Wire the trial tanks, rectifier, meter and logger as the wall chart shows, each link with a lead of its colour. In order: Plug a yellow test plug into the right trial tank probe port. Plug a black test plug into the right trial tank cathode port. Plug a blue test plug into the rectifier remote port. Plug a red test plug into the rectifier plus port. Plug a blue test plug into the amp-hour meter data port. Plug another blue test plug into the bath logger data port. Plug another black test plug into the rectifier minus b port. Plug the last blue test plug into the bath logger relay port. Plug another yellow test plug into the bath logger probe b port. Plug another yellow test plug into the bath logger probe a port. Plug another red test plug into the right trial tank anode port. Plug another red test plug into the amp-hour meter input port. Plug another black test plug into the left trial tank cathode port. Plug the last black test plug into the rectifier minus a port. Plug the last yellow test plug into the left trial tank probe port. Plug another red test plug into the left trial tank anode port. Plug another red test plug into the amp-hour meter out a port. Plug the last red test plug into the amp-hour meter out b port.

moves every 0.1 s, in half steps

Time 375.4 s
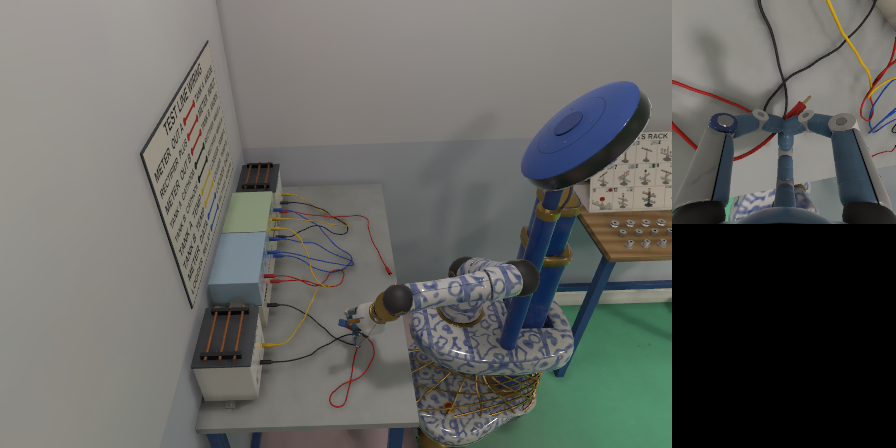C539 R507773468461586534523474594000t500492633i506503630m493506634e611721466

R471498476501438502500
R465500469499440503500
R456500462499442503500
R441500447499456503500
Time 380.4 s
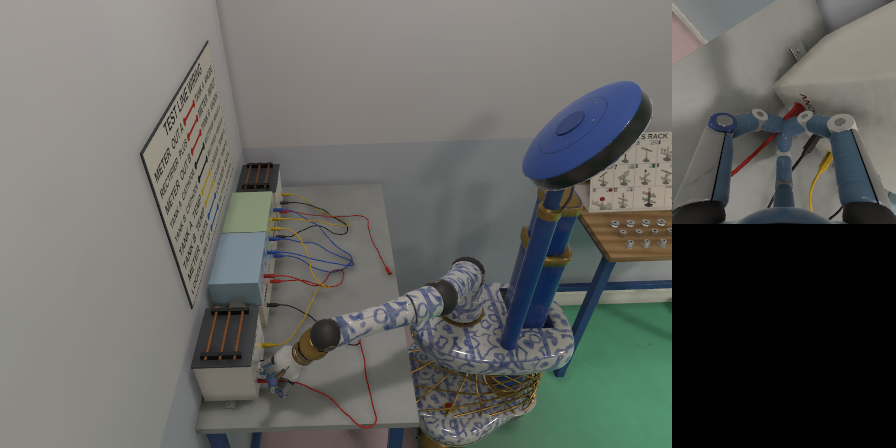C539 R449777433437578505468468589001t500491633i504503630m491505633e561738463

hold
hold
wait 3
R499502503t500510492i492495493m515491488
R501502502t500503496i499499498m506496493
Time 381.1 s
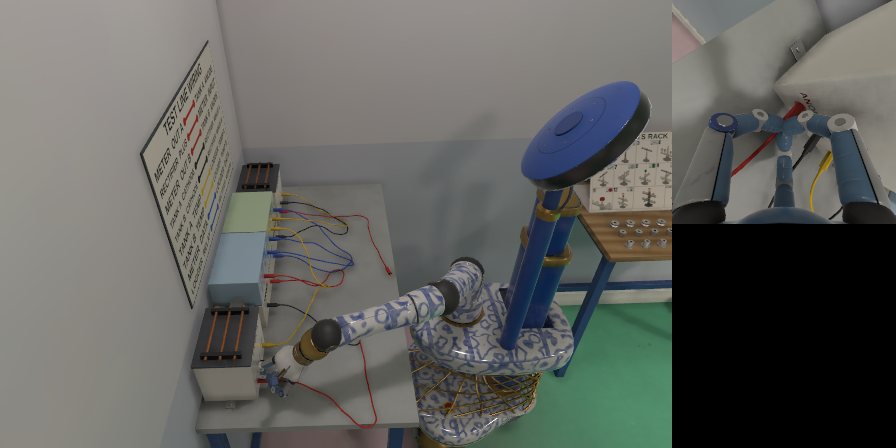C539 R449778433437578505468468589000t500491633i505503630m492506634e563737463

Rt500494499i508504501m496501497
R504498501t500498500i504503503m498500499
R519488500t500492501i509506504m493503501
R536474501500502500500t500492500i509505502m492504501
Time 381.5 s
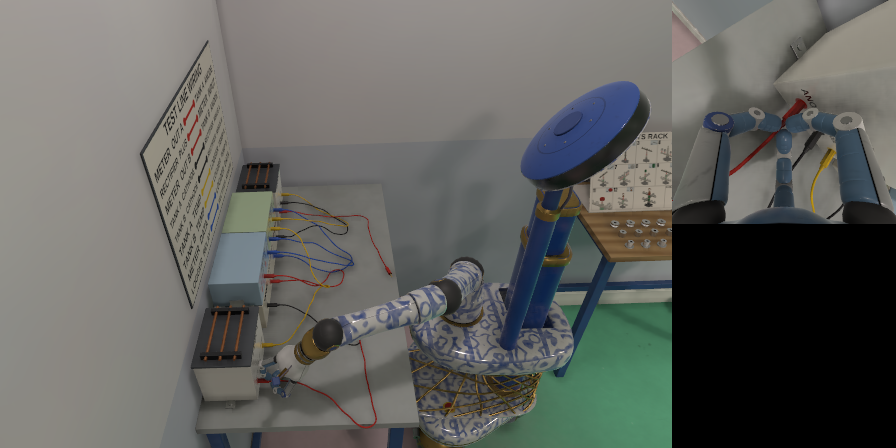C539 R451777433437578505468468589009t500487633i510506632m489506632e565735462

R561460506500508500500i507504501m494503501
R580452512499516498500t500497500i503502500m497502500
R586466527499532496500
R580486541500550494500
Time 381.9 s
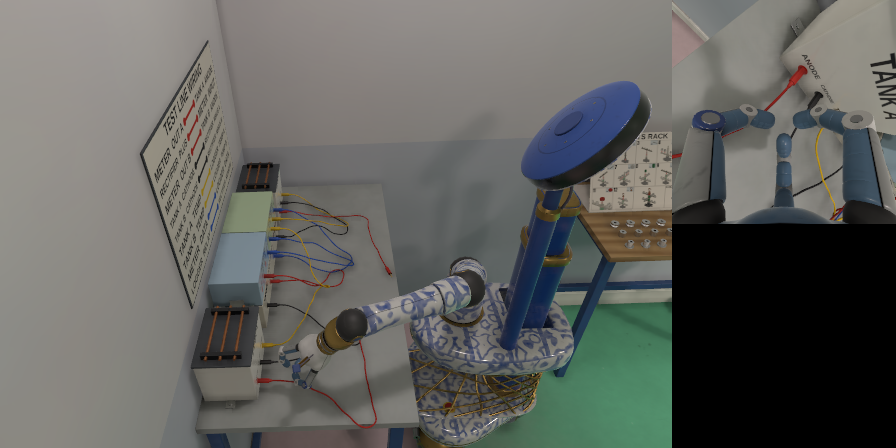C539 R467769437439578512479470593023t500480633i517510633m483510633e579728462

R574498548500558494500
R570504549500560494500
R568506550498562492500
R569506551498562492500e514518485
